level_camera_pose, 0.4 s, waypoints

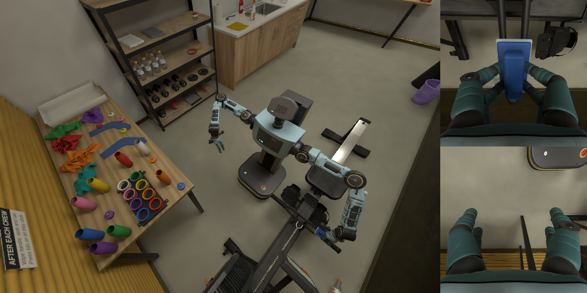R -88 1098 745, 0 100 0, 70 0 -71, 112, tips 19 -66 131, 19 66 131, -19 66 131, -19 -66 131. L 642 1251 92, 0 100 1, 71 -1 70, 23, tips 19 20 130, 19 -19 131, -19 -19 131, -19 20 131. Base. Camera 1869, -4 83 56, 100 5 0
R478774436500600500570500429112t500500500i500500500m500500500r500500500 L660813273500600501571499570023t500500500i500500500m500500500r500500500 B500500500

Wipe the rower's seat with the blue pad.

R478775436 L663815271501600501571499570008t500474487i500542471m500542471r500458472
